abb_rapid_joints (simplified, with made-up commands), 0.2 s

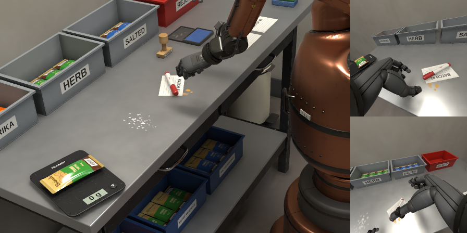R joints 6 0 5 145 66 -40 15, 418 -271 293, 70 24 -67, 13 -97 -20, 81, tips 13 -10 103, 18 89 104, 3 90 105, -11 90 102. L joints -22 59 5 111 16 -29 10, 475 -152 109, -1 -55 -84, -100 2 0, 29, tips 13 -11 104, 13 -68 105, 6 -37 62, -8 -33 55. Torso joints 255. Camera 813 1327 974, -16 -82 -56, -97 23 -6
T_ROB_R: MoveAbsJ [6.0,0.1,4.6,145.4,65.6,-39.8,15.4], v10, fine, tool0;
T_ROB_R: g_MoveTo 80.6;
T_ROB_R: Set_thumb [12.5,-10.3,103.3];
T_ROB_R: Set_index [17.8,89.0,104.3];
T_ROB_R: Set_middle [3.3,89.6,105.3];
T_ROB_R: Set_ring [-10.6,89.9,102.2];
T_ROB_L: MoveAbsJ [-21.8,58.9,5.2,111.2,15.8,-29.4,10.2], v10, fine, tool0;
T_ROB_L: g_MoveTo 28.5;
T_ROB_L: Set_thumb [12.7,-11.0,104.4];
T_ROB_L: Set_index [12.6,-67.8,105.3];
T_ROB_L: Set_middle [5.5,-36.6,62.2];
T_ROB_L: Set_ring [-8.4,-33.5,55.4];
Set_torso [254.8];

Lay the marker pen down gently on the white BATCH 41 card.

Stop;
